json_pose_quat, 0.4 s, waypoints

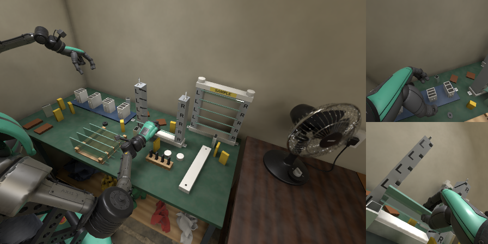R 622 -119 100, 80 14 -58, 57 11 81, 0, tips 15 37 124, 24 51 125, 6 53 125, -11 43 56, -22 42 51. L 518 300 319, 15 -42 -90, -94 -34 0, 65, tips 15 -6 124, 24 -86 125, 6 -87 125, -10 -41 66, -22 -39 59. Base. Camera 121 -642 721, 65 45 -62, 63 -77 10
{"right": {"position": [0.622, -0.119, 0.100], "rotation": [0.297, 0.568, 0.684, 0.348], "gripper": 0.000, "thumb": [0.015, 0.037, 0.124], "index": [0.024, 0.051, 0.125], "middle": [0.006, 0.053, 0.125], "ring": [-0.011, 0.043, 0.056], "little": [-0.022, 0.042, 0.051]}, "left": {"position": [0.518, 0.300, 0.319], "rotation": [0.132, 0.796, -0.560, 0.187], "gripper": 0.065, "thumb": [0.015, -0.006, 0.124], "index": [0.024, -0.086, 0.125], "middle": [0.006, -0.087, 0.125], "ring": [-0.010, -0.041, 0.066], "little": [-0.022, -0.039, 0.059]}, "base": [0.000, 0.000, 0.000]}

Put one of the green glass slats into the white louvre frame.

{"right": {"position": [0.627, -0.119, 0.090], "rotation": [0.287, 0.564, 0.689, 0.354], "thumb": [0.019, 0.056, 0.117], "index": [0.022, 0.042, 0.122], "middle": [0.005, 0.045, 0.121], "little": [-0.022, 0.042, 0.050]}, "left": {"gripper": 0.066, "index": [0.024, -0.087, 0.125], "middle": [0.006, -0.088, 0.125], "little": [-0.021, -0.039, 0.059]}}
